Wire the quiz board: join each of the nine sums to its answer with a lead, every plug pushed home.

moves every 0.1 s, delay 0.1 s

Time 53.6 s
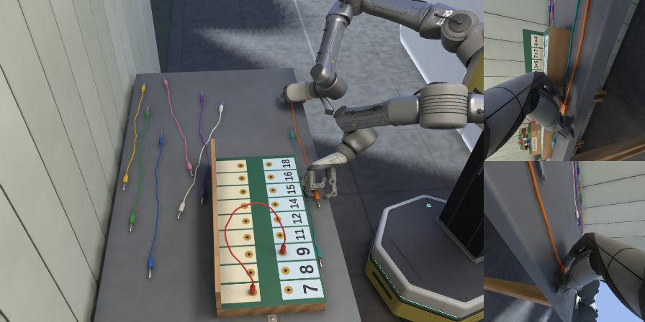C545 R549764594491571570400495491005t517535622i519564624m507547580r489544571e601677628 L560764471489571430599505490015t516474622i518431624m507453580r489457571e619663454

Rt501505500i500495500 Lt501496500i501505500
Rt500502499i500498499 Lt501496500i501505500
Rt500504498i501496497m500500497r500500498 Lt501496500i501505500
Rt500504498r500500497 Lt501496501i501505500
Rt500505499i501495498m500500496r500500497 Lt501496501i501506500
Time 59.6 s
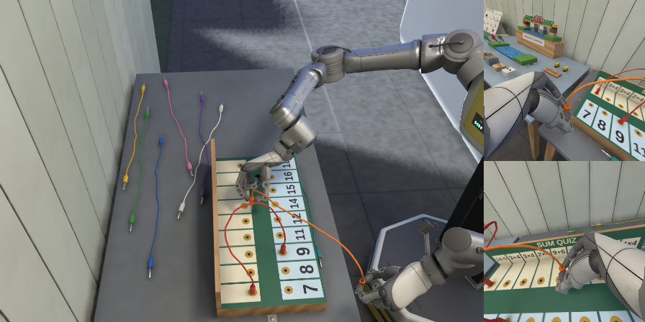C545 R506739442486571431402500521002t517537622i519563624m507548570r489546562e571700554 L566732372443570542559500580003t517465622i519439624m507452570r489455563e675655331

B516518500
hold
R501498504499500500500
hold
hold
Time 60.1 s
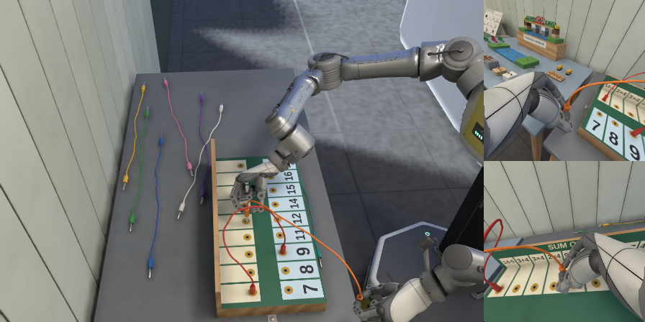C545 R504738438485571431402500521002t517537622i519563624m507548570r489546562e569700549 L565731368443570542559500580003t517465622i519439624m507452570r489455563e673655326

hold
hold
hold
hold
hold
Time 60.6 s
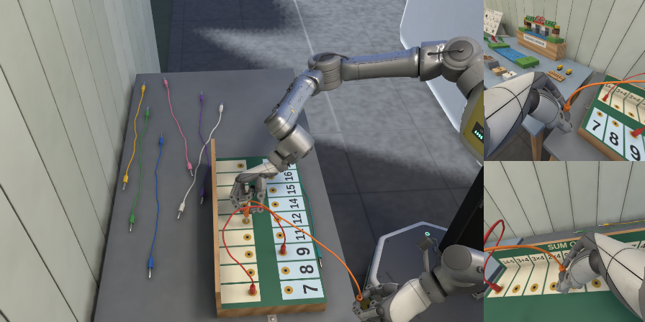C545 R504739437486571431402500521002t517537622i519563624m507548570r489546562e568700548 L565731368443570542559500580003t517465622i519439624m507452570r489455563e673655326

hold
hold
R502499495 L498499501
R502499488 L494499502
R502500479 L489500502
R503501472 L485501501
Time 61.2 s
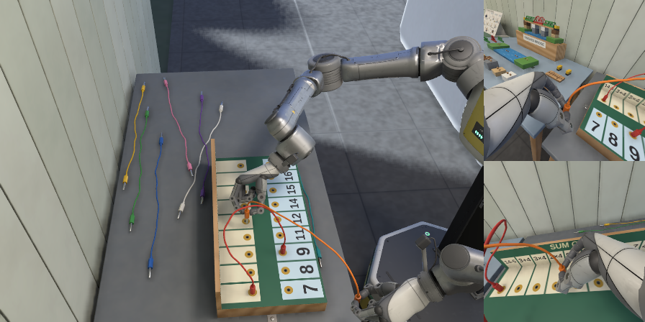C545 R504739433486571431402500520002t517537622i519563624m507548570r489546562e568701543 L563731368443570542559500580003t517465622i519439624m507452570r489455563e670655327

R504501464 L481500500
R505500458 L478500499
R505500458t500505498i501495498 L478500499t501494498i501504499
R504499461t500506498i501494498 L480499499
R504499469t500507498i501493497m500501499r500500499 L483499500
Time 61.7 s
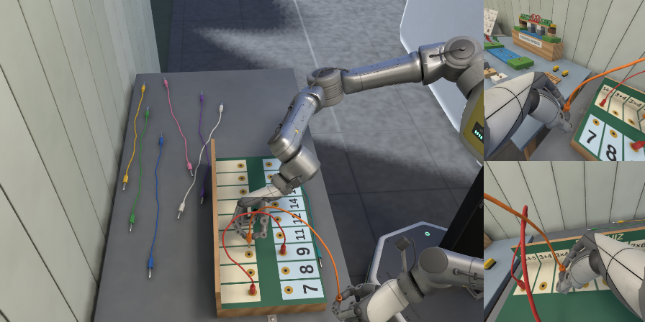C545 R505740412486571431402500520002t517537622i519562624m507548570r489546562e566702523 L551732367443571542559500580003t517465622i519439625m507452570r489455563e661657330

R504499476t500508497i501492496m500501498 L487499500i500504498e486498507
R502499483t500507498i501494497r500501498 L491499500e488499506
R502499489t500504498i501496498r500500499 L494498501
R502499494t500504498m500500501r500500501 L497499501
R502499496t500504498 L498499501
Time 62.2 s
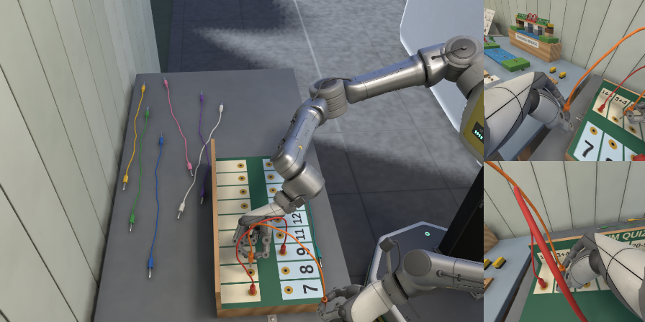C545 R506740401486571431402500521002t517537622i519562624m507549568r489546560e567701514 L545732367443570542559500580003t517464622i519439625m507452570r489455563e657656332

Rt500504499m500499502
R500498500
hold
R501499501
hold
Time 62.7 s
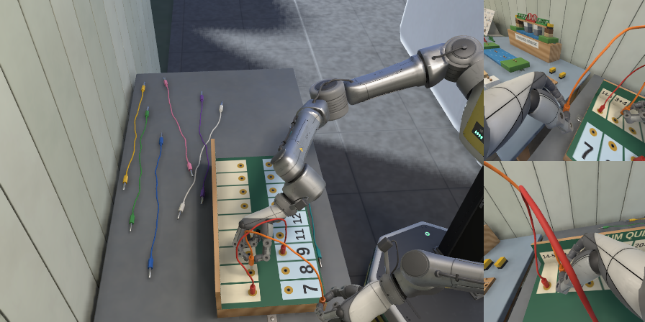C545 R506740400486571431402500521002t517537622i519562624m507548570r489546562e567701513 L544732367443570542559500580003t517464622i519439625m507452570r489455563e657656332

hold
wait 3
L500499503
hold
hold
hold
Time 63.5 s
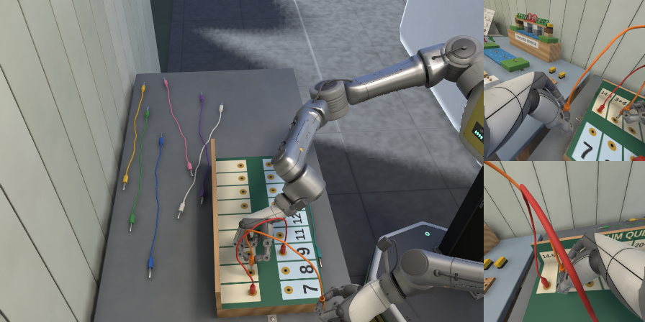C545 R506740400486571431402500521002t517537622i519562624m507548570r489546562e567701513 L544732367443570542559500580003t517464622i519439625m507452570r489455563e657657332

R500502501499500501500t500505498
R500506501498500501500t500506498m500500499
R500506502t500506498
R500504502t500506498r500500499
R501504501
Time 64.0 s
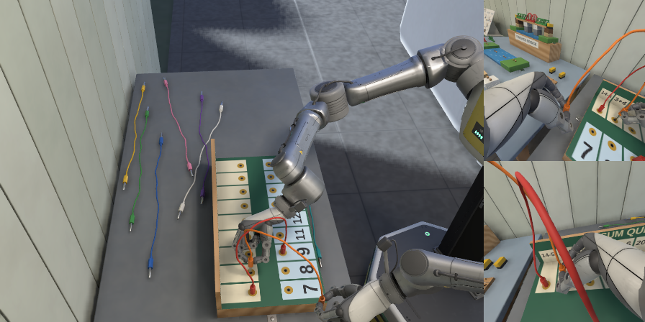C545 R505742400485570430402500521002t517537622i519562624m507548569r489546562e567703513 L544732367443570542559500580003t517464622i519439625m507452570r489455563e657657332

R502504501
R501503501
R501503501
R501502501
hold
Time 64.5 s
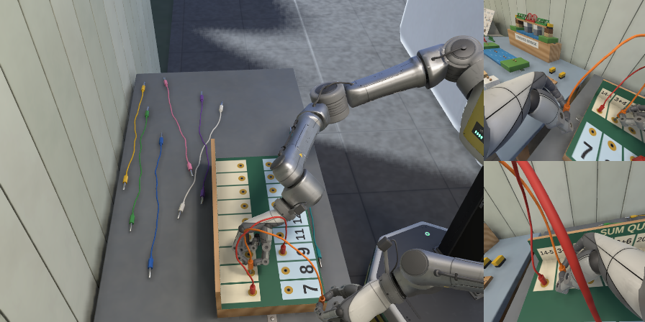C545 R506745400485570430402500521002t517537622i519562624m507548569r489546561e567704513 L544732367443570542559500580003t517464622i519439625m507452570r489455563e657657332

hold
R501501500t500506498i501494497m500501500
R500503500t500509497i501491496m500501499
R500504501t500510497
R500504502t501510497
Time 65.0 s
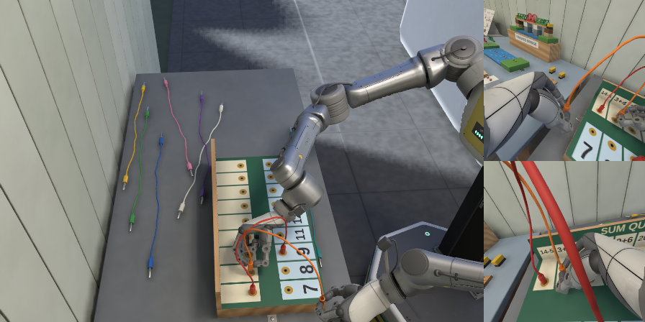C545 R506746400485569430402500520002t517537622i519562623m507549569r489546561e568705513 L544732367443570542559500580003t517464622i519439625m507452570r489455563e657657332

R500503501t501512496i502489495
R501503501t501514495i502487494
R501503501t501516494i503486493r500501499
R500503501t501519492i503484491
R500502501t502521491i504483490m500500499
